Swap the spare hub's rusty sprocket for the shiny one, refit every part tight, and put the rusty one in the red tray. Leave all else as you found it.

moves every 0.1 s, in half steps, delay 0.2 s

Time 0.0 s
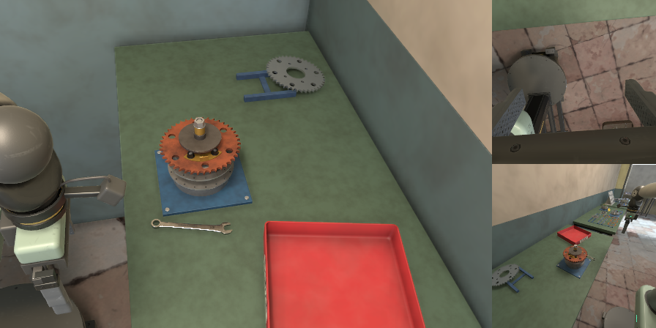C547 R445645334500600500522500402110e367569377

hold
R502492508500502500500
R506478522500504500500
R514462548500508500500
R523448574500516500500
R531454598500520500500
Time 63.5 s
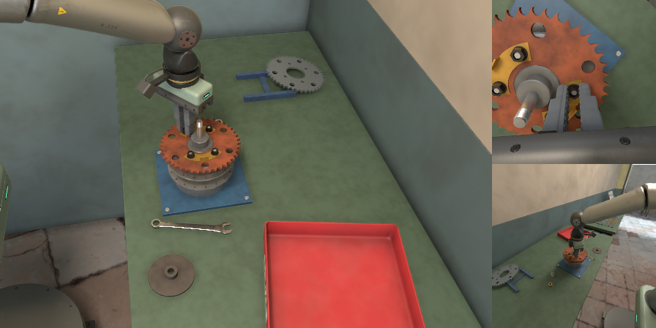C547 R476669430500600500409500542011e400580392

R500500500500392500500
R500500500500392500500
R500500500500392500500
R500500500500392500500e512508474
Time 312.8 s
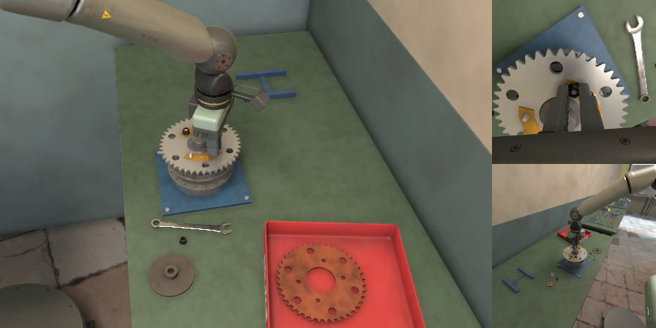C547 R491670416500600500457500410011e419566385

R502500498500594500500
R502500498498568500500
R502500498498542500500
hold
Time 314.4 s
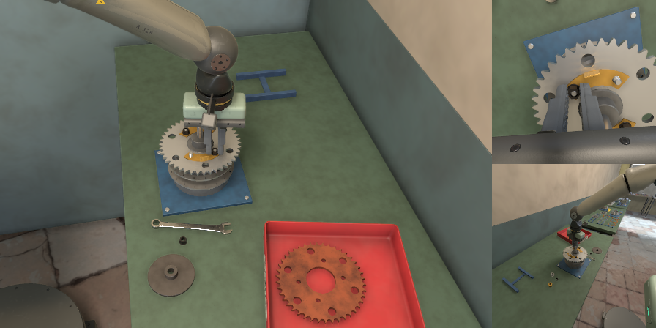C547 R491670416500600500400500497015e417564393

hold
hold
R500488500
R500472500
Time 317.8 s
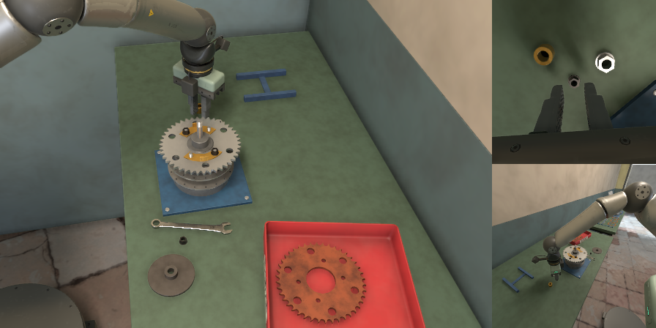C547 R480690466500600500585500448023e433585404

R500506500500502500500
R500512498500504500500
R500522500e508512498
R500528500e510516498
R500524500
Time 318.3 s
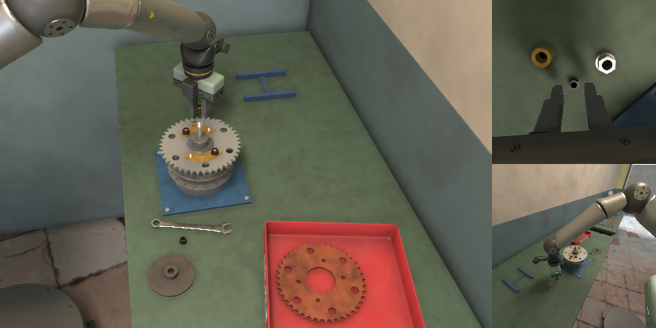C547 R480692466500600500584500446023e434586404

R500516500
hold
R500502500500500500478
hold
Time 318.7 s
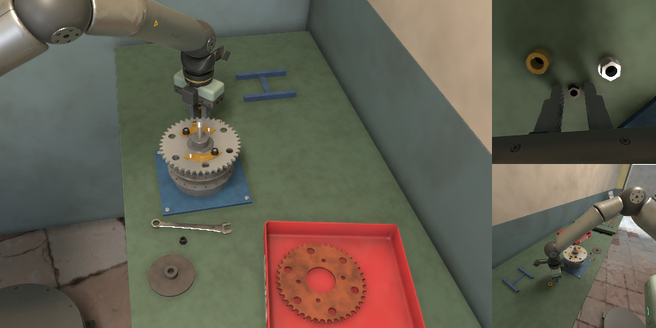C547 R480696466500600500584500446023e435589405

hold
hold
R500498500
R500488500
R500472500
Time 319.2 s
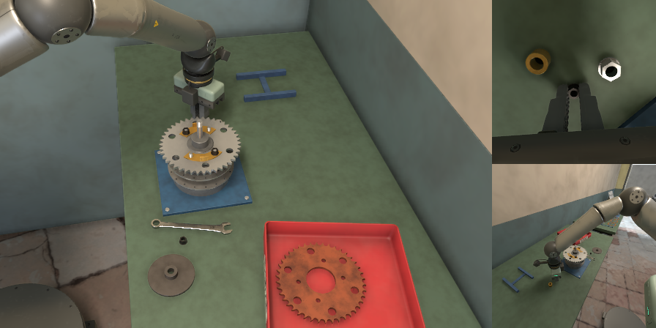C547 R480696466500600500584500446011e435589405

R502450496500496500500
R502430490500488500500
R504418480500468500500
R508416466500446500500
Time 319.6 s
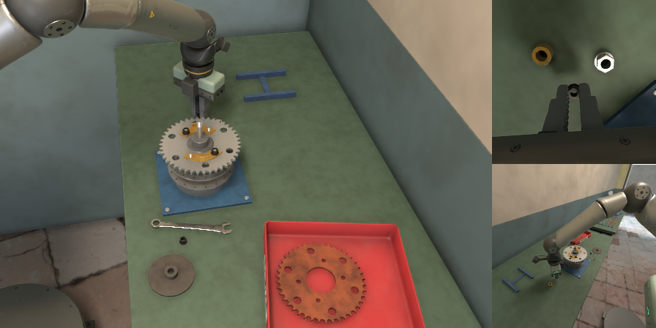C547 R480686465500600500587500450011e432583402

R511418450500424500500e487476436
R513424440500408500500
R513442436500400500500
R515462438500398500500
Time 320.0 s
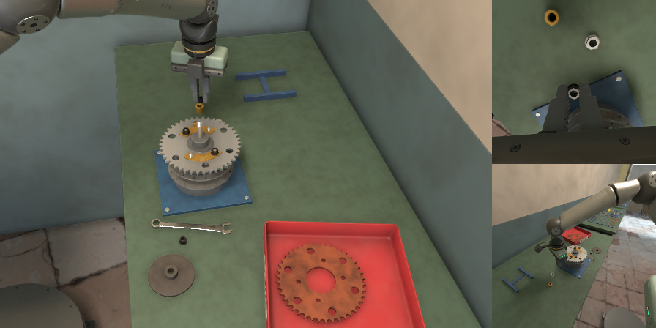C547 R483668455500600500600500502011e429577389

R515484436500398500500e505514436
R515496436500400500500e507520434
R513500442500408500500e505520444
R510502452500420500500e504518454
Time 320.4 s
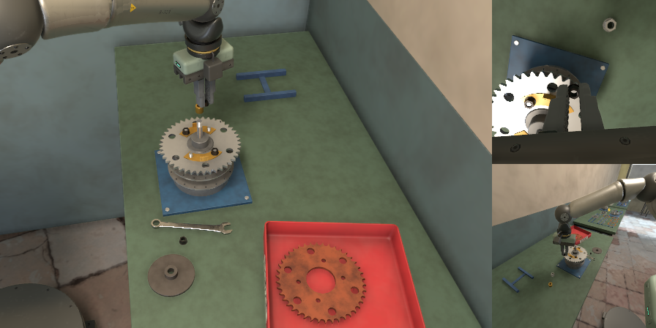C547 R486662441500600500571500571011e429579375

R508504466498444500500e504516468
R506504480500466500500
R502502492500484500500
hold
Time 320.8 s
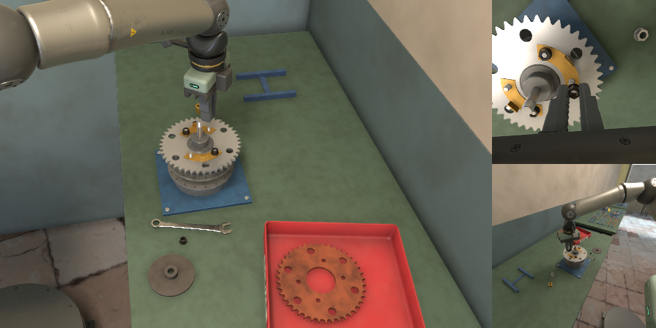C547 R488663433500600500533500594011e430582367

R500500500
hold
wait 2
R500506500
R500512500
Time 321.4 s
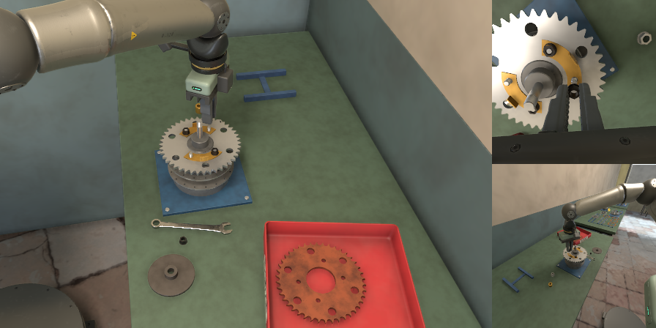C547 R488663433500600500531500595011e430582367

R500520500
R500526500
R500522500
R500514500500502500500
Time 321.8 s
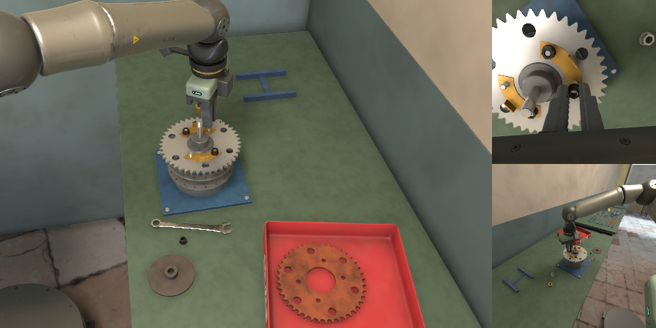C547 R488667433500600500531500595011e431583367

R500508500500518500500
R500504500500540500500
R500502500500572500500
R500502500500598500500e488478520
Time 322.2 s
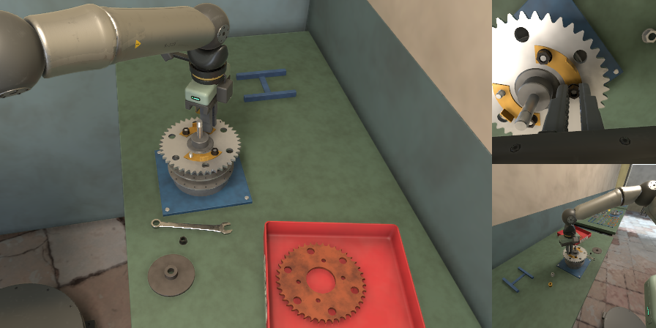C547 R488669433500600500545500589011e430583368

R500502500500608500500
R500502500500610500500
R500502500500610500500
R500502500500608500500e488478526
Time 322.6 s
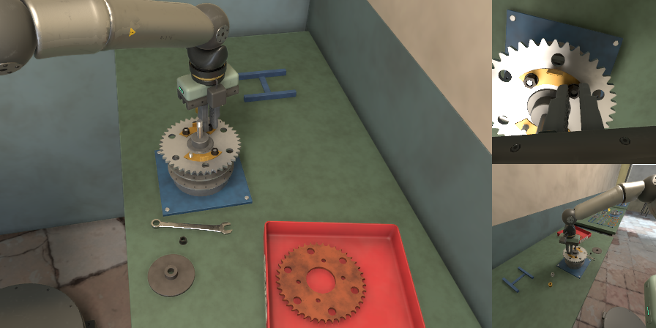C547 R488669433500600500595500532011e427577374

R500502500500608500500
R500502500500610500500
R500502500500610500500
R500502500500610500500
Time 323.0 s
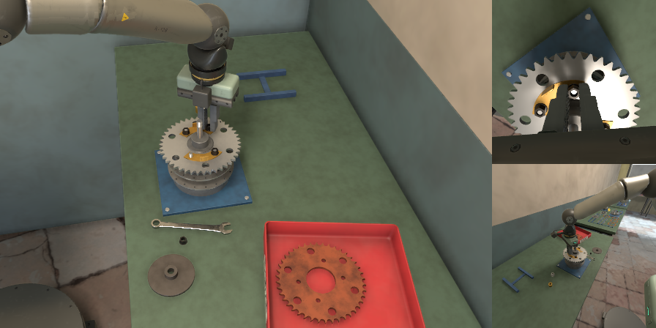C547 R488669433500600500588500452011e425572380

R500502500500608500500e488488528
R500502500500608500500
R502502500500610500500
R502502500500610500500
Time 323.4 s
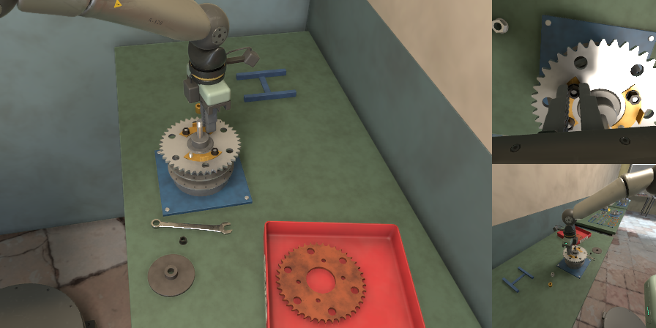C547 R487669433500600500524500403011e421569387

R500502500500608500500
R500502500500608500500e490490526
R500502498500610500500
R500502498500610500500
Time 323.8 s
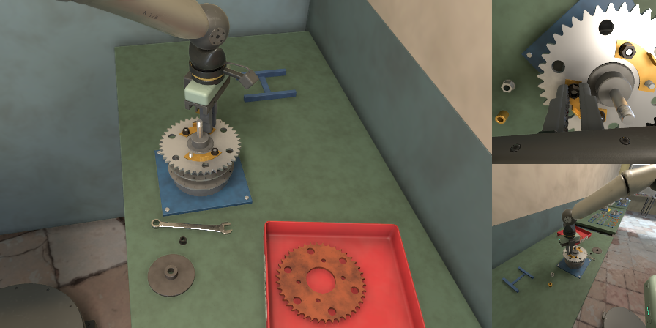C547 R487669433500600500444500417011e419566394

R500502498500610500500
R500502498500608500500
R500502498500608500500e492498526
R500502498500610500500
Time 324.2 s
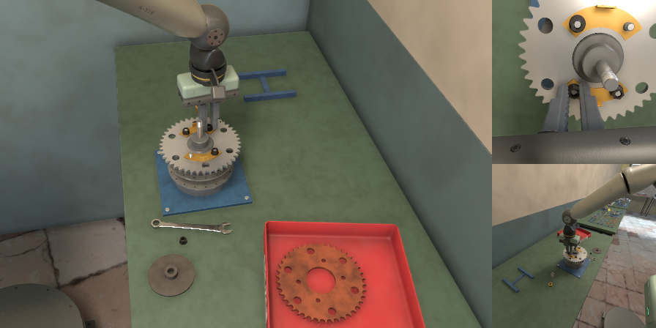C547 R488669433500600500401500485011e416564401

R500502498500610500500
R500502498498604500500
R500502498500582500500
R500502498500554500500e498500510
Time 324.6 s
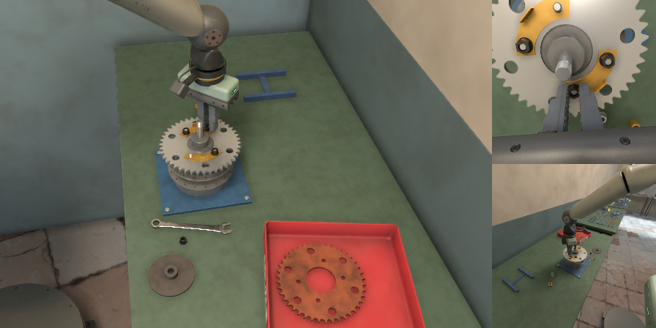C547 R488669433500600500421500562011e414564407

R500502498498528500500
hold
hold
R500502498500500502510
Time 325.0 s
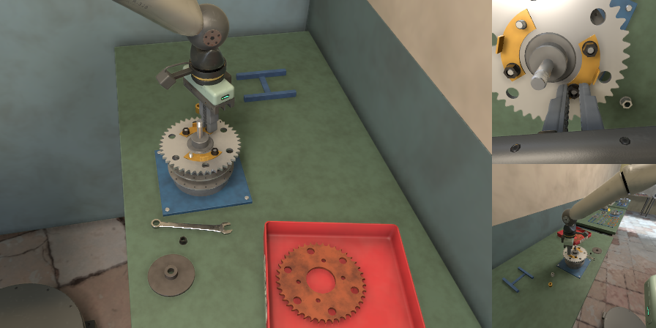C547 R488669433500600500440500580011e413564409

R500502498500498500506
R500500500498496500500
R498490502498484500500
R500484502500464500500
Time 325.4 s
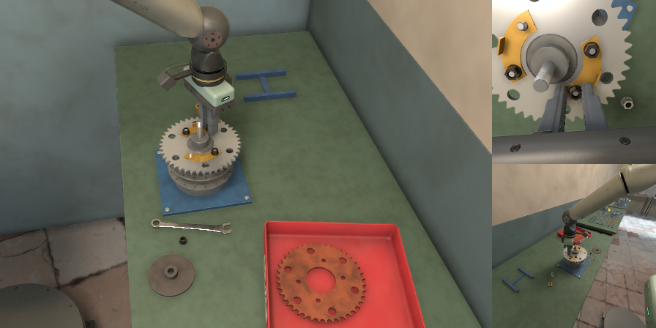C547 R488669432500600500440500580017e414564409

R500488500500432500500
R500496500500406500500
R500500500500394500500
R500502500500392500500e514504466
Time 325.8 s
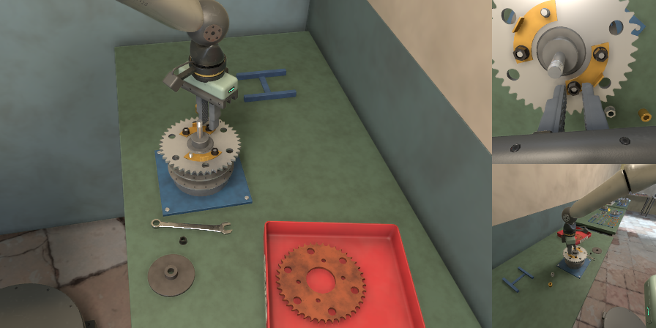C547 R488667433500600500410500543017e414563406

R500502500500392502500
R500500500500392502500
R500498502500392500500
R500500500500392500500
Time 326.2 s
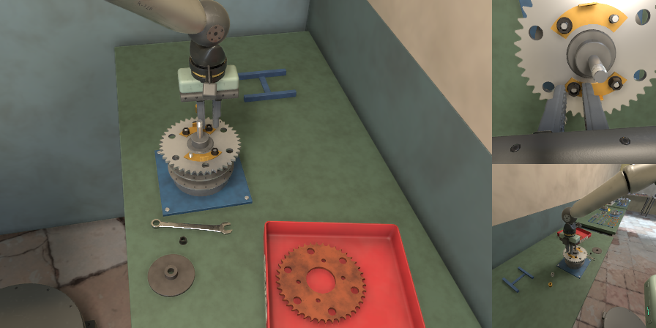C547 R488667433500600500407500463017e416564399

R500502498500392500500e514510466
R500500500500392500500
R500500500500392500500
R500500502500392500500
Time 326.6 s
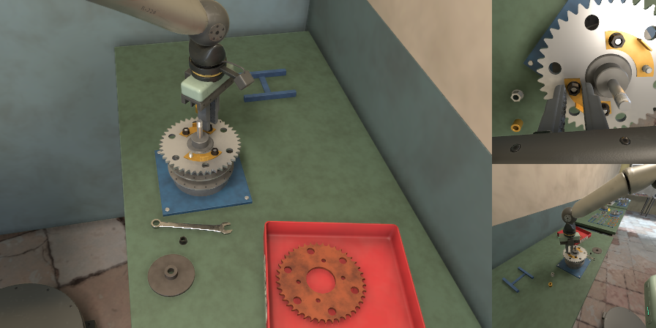C547 R488667433500600500464500407017e419566392

R500500500500392502500
R500500500500390502500e516516464
R500500500500392500500
R500502498500392500500
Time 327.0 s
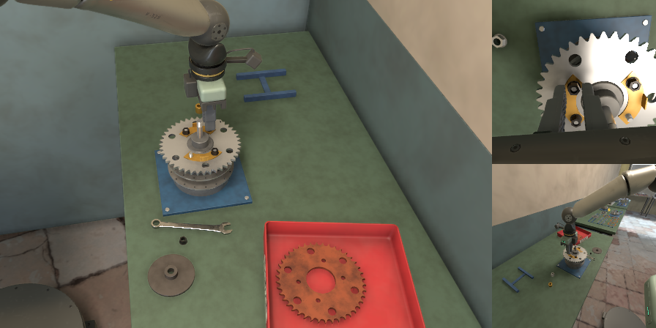C547 R488667433500600500545500410017e422569386

R500500500500392500500
R500500500500392500500e516522466
R500500500500392500500
R500502500500392500500
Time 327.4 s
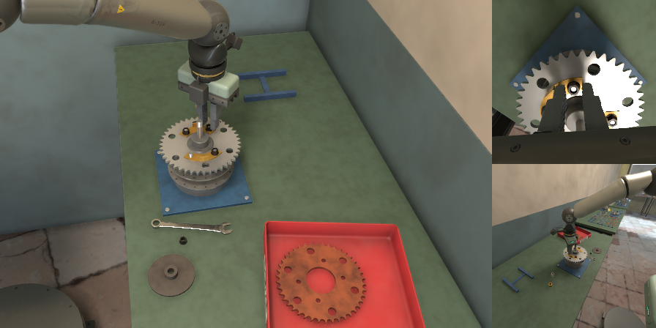C547 R488667433500600500596500472017e425572379

R500500502500392500500
R500500500500392500500
R500500498500390500500e516530470
R500502500500396500500
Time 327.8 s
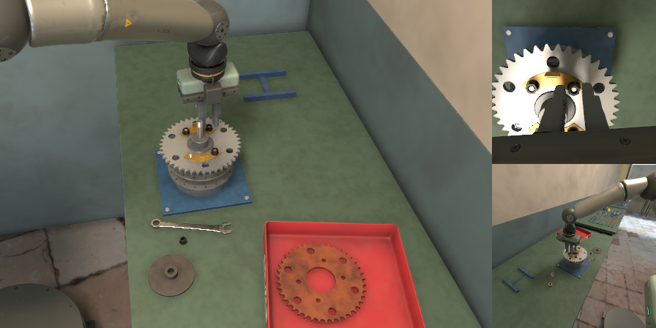C547 R488667433500600500586500551017e427577373

R500510500500422500500
R500516502500450500500
R500512500500476500500
hold
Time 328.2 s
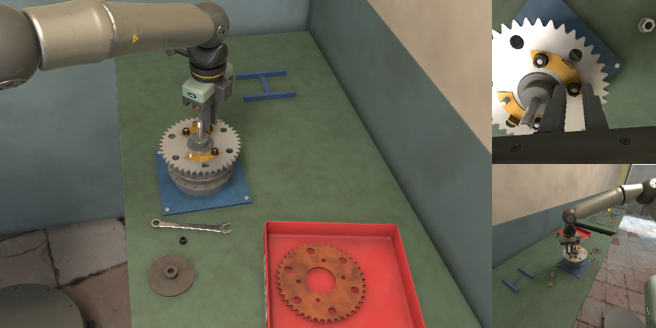C547 R488669433500600500542500591017e430583368

hold
R500500500500500500483
hold
hold
hold
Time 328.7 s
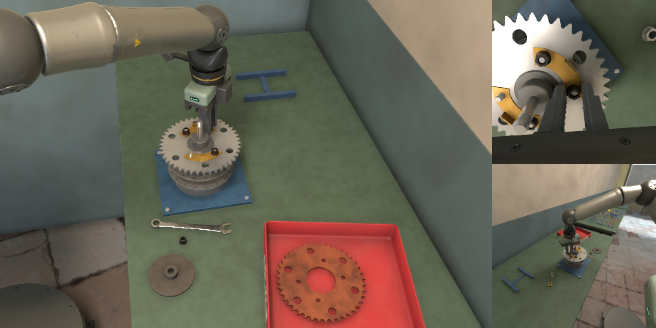C547 R488670433500600500539500592011e431583368

R500500500500504500500
R500500500500518500500
R500500500500540500500
R500500500500570500500e494486512
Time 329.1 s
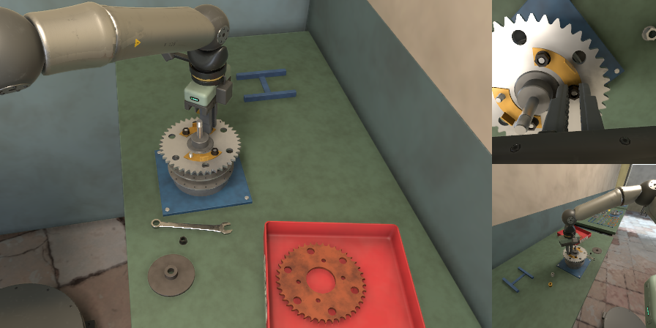C547 R488670433500600500544500590011e430583369

R500500500500594500500
R500500500500604500500
R500500500500608500500
R500500500500608500500e486478526
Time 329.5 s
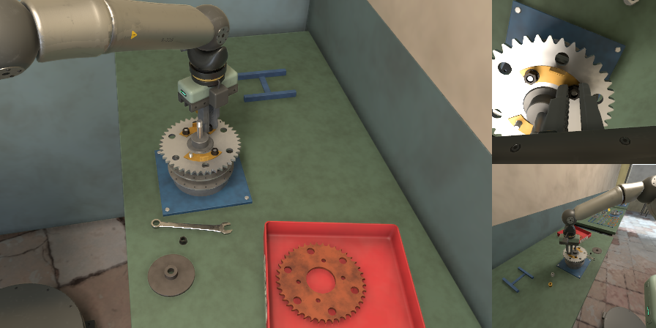C547 R488670433500600500589500545011e428578373

R500498500500608500500
R500498500500608500500
R500498500500608500500
R500498500500608500500
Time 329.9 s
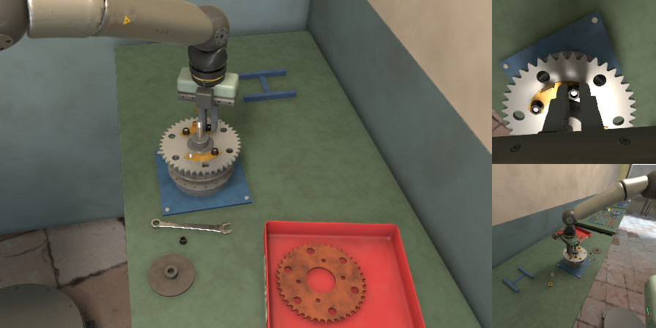C547 R488670433500600500594500465011e425573379

R500498500500608500500e488484526
R500498500500606500500
R500498500500606500500
R500498500500608500500
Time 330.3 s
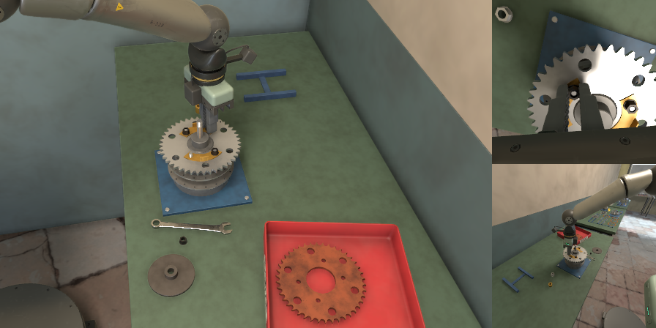C547 R488670433500600500539500408011e422569386

R500498500500608500500
R500498500500608500500e490490526
R500498500500608500500
R500498500500608500500
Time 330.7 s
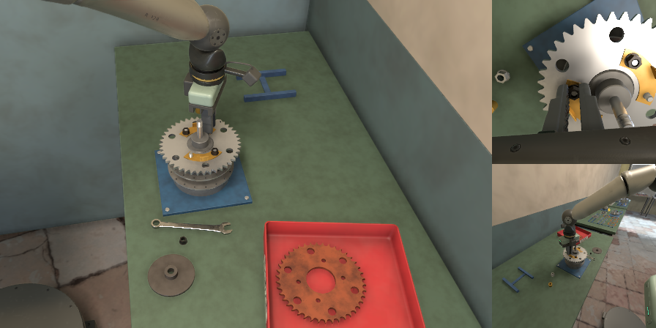C547 R488670433500600500459500409011e419566393

R500498500500608500500
R500498500500606500500
R500498500500606500500
R500498500500608500500e490498524
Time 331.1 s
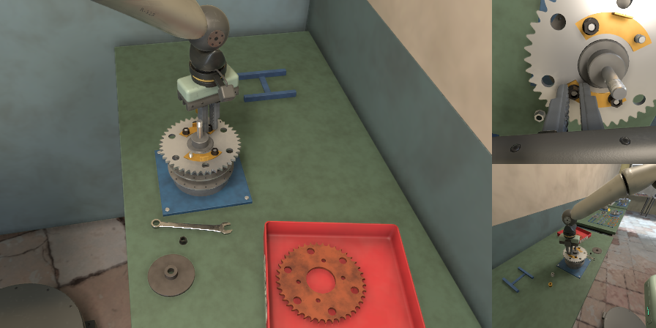C547 R488670433500600500406500467011e417565400

R500498500500608500500
R500498500500608500500
R500498500500604500500
R500498500500580500500
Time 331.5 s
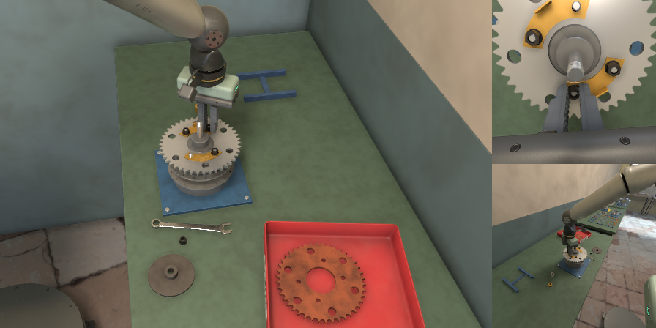C547 R488670433500600500412500547011e415564406

R500498500500552500500
R500498500500526500500
hold
hold
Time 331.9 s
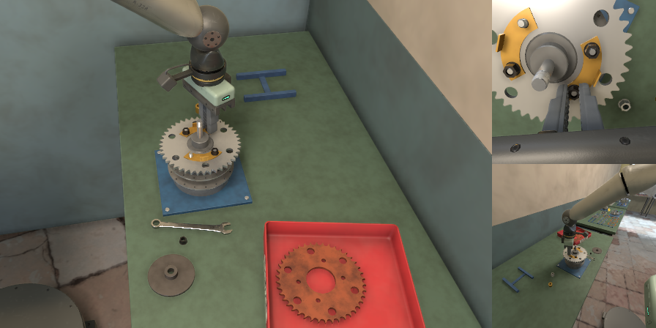C547 R488670433500600500440500580011e413564410

hold
hold
R500496500
hold
hold
R500496500500500500510
R500496500500500500506
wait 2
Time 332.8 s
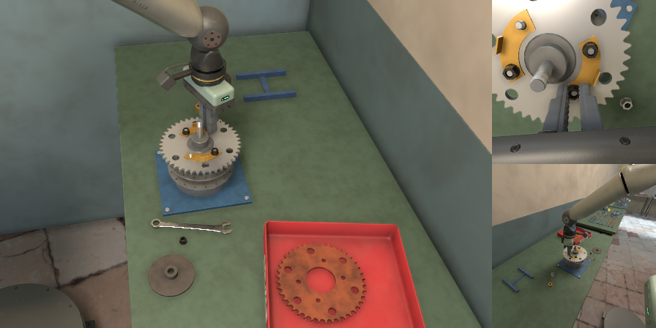C547 R488669433500600500440500580020e413564410

R500496500500492500500
R500488500500476500500
R500486500500450500500
R500494500498418502500e508498472
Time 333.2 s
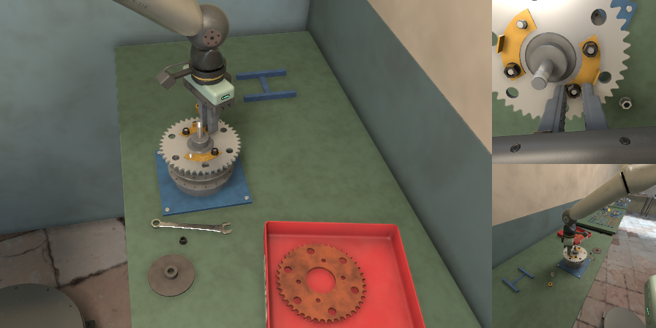C547 R488668433500600500436500577017e413564409

R500498498498398502500
R500500498500392500500
R498500502502392500500
R500500500500392500500
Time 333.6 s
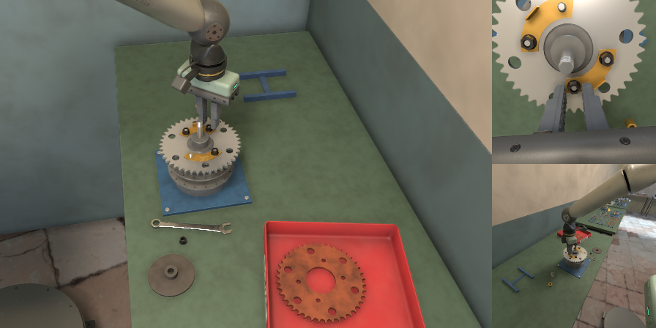C547 R488667433500600499403500523017e415564403

R500500500500392500500
R500500500500392500500e512508466
R500500500500392500500
R500500500500392500500
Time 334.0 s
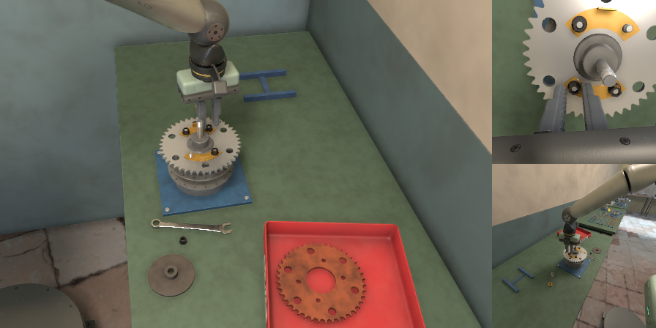C547 R487667433500600500417500445017e417565397

R500500500500390502500
R500502498500392502500
R500500500500392500500e514512466
R498500502500392500500
